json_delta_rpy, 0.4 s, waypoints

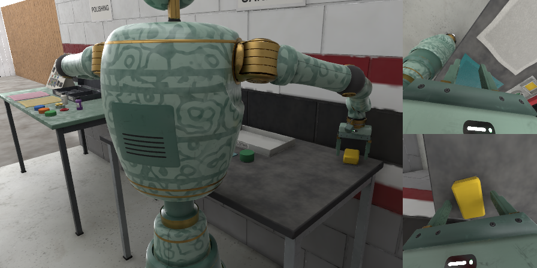R 511 -517 30, 1 1 -100, 8 100 1, 90. L 335 302 142, 1 0 -100, 100 0 1, 44. Base. Camera -796 -430 546, 87 37 -33, 38 -92 -4

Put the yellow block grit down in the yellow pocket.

{"right": {"position": {"x": 0.4, "y": 0.0, "z": 0.5}, "grip": 0.44}, "left": {"position": {"x": -0.1, "y": 0.0, "z": 0.0}}}
